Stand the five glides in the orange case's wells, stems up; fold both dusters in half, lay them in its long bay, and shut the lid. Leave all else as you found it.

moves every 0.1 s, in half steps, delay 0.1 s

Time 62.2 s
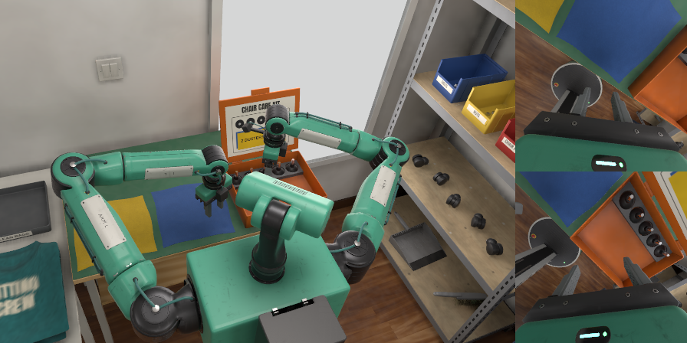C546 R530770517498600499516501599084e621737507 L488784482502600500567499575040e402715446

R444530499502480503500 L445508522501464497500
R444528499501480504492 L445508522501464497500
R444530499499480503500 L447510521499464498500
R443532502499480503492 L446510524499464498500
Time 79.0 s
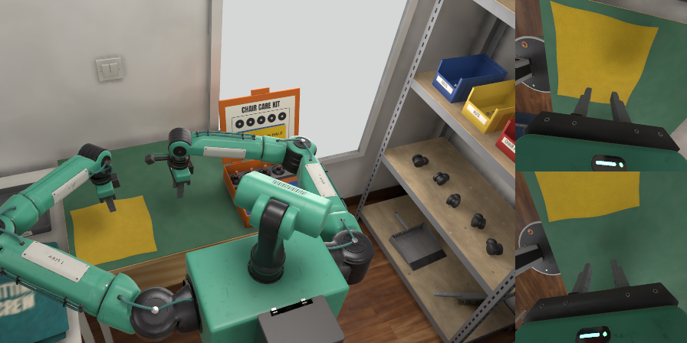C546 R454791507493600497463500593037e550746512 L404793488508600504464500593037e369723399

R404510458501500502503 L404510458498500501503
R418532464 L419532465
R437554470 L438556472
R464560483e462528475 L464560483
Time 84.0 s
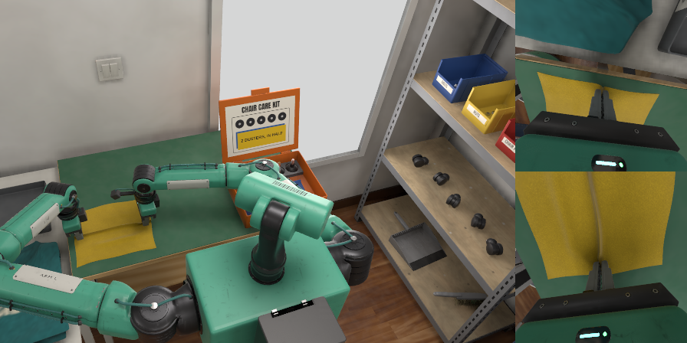C546 R430819495492600498463499593004e527760499 L380820476507600503464500593002e364735387

R504436495500500500495e497460507 L504434495
R507412493 L506412491e500470483
R508402490 L508400490
R506402491 L506402491
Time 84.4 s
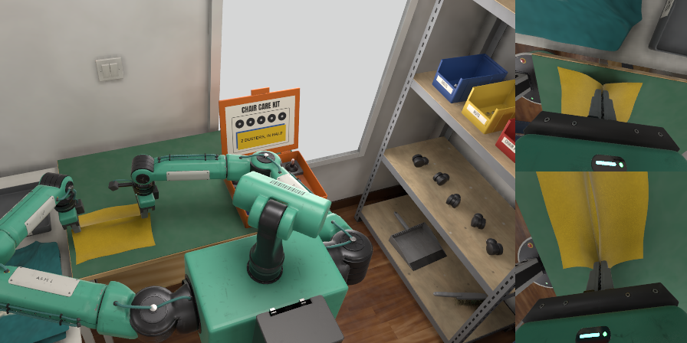C546 R430806494492600498463499593002e527753501 L380807475507600503464499593002e364732383

R506404494 L504404492
R506404494 L507402493
R516404494 L516402494e504472499
R529406497 L527406497e506468506
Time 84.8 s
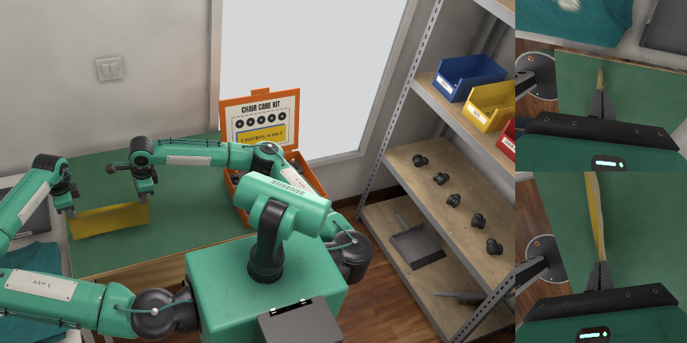C546 R431786493492600497463500593002e527744502 L381787474507600503464500593002e365727379

R548414504 L548414504e508466516
R567428510 L568426507e510468525
R585448515 L585448515e511470534
R597466519e581488535 L597466519e514472546
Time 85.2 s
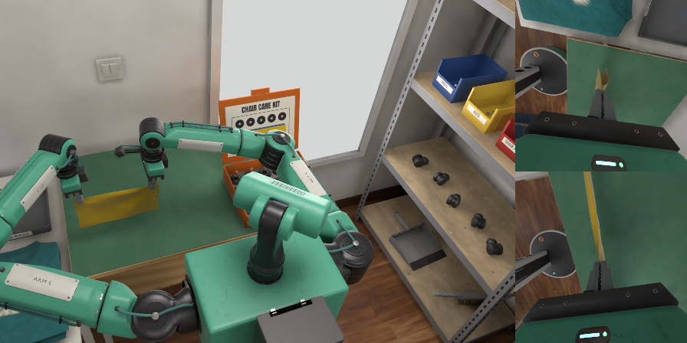C546 R442769494492600498463499593002e535735505 L392770475507600503463500593002e366720381

R604486522e590498533 L604484522e516474552
R607496522 L608494521e517478558
R608500521 L607500519e521480563
R608500521499502498500 L608500521e525478565
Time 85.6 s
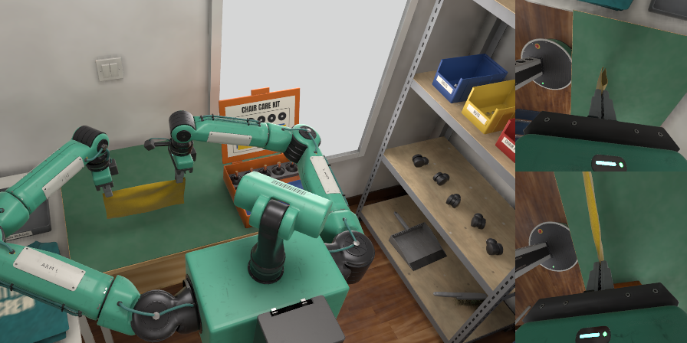C546 R463767499492600498463499593002e554734512 L413768480507600503463500593002e369714392

R608502521 L607500522e530476569
R607502522499500498500 L607500522e534476571
R608502524 L607500522e538480574
R608500524 L608500521e543480575
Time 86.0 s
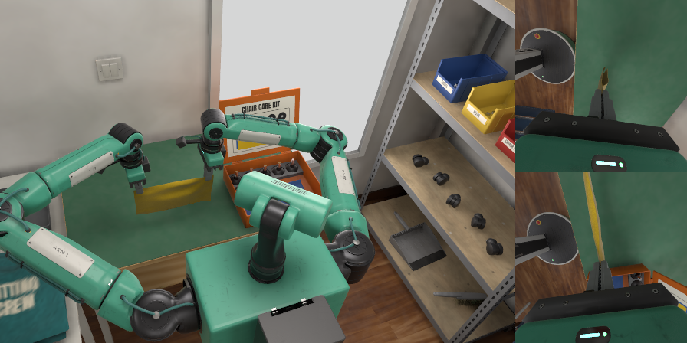C546 R485767504492600497463499593002e575736516 L435768485507600503463500593002e375709406

R608500524 L608500521e549480576
R607500522 L608498521e552480574
R605502521 L607500522e559480574
R605500521 L607500522
